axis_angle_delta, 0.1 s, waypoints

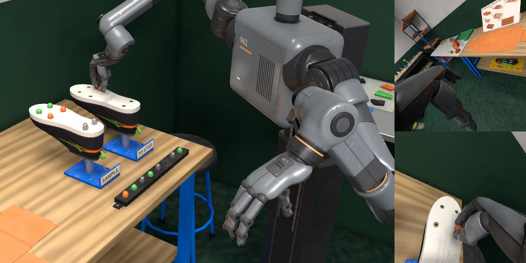R 382 -552 197, 1 0 -100, 22 -98 1, 12, tips 17 32 124, 25 60 124, 6 60 125, -13 40 66. L 412 472 382, 0 0 -100, -100 0 0, 96, tips 17 13 122, 29 -106 123, 6 -107 125, -18 -107 121. Base. Camera 879 1078 978, -42 -77 -49, -89 45 5

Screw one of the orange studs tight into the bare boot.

right position: 0.1 0.0 -0.1; rotation: 0.24 -0.17 -0.96 0.7; gripper: 1.2; thumb: 0.0 -0.1 0.0; index: 0.0 -0.6 0.0; middle: 0.0 0.2 0.0; ring: 0.0 0.0 0.0
left position: 0.0 0.0 -0.1
base: 0.0 0.0 0.0
